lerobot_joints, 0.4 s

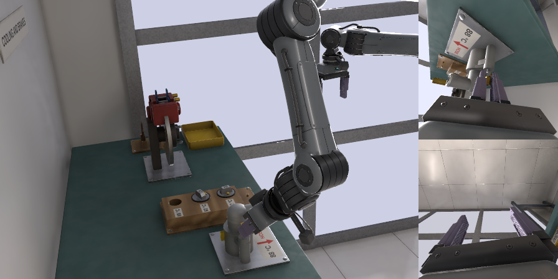R joints 7 -6 -38 88 2 -98 37, 391 30 180, 0 0 -100, 0 100 0, 94. L joints -52 56 -65 60 71 -1 99, -90 600 105, 62 23 -75, -35 94 0, 14. Torso joints 640. Base. Camera -894 980 715, 86 -32 -40, -38 -92 -7
{"right_j1.pos": 7.3, "right_j2.pos": -5.6, "right_j3.pos": -38.3, "right_j4.pos": 88.4, "right_j5.pos": 1.6, "right_j6.pos": -97.5, "right_j7.pos": 37.1, "right_grip.pos": 100, "left_j1.pos": -51.8, "left_j2.pos": 56.0, "left_j3.pos": -64.9, "left_j4.pos": 60.0, "left_j5.pos": 71.1, "left_j6.pos": -1.1, "left_j7.pos": 99.3, "left_grip.pos": 15, "t1.pos": 639.6, "forward.pos": 0.0, "left.pos": 0.0, "turn_left.pos": 0.0}

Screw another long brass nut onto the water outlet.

{"right_j1.pos": 7.3, "right_j2.pos": -5.6, "right_j3.pos": -38.3, "right_j4.pos": 88.4, "right_j5.pos": 1.6, "right_j6.pos": -97.5, "right_j7.pos": 37.1, "right_grip.pos": 100, "left_j1.pos": -51.1, "left_j2.pos": 54.9, "left_j3.pos": -64.7, "left_j4.pos": 58.5, "left_j5.pos": 70.4, "left_j6.pos": -0.5, "left_j7.pos": 99.5, "left_grip.pos": 9, "t1.pos": 639.5, "forward.pos": 0.0, "left.pos": 0.0, "turn_left.pos": 0.0}
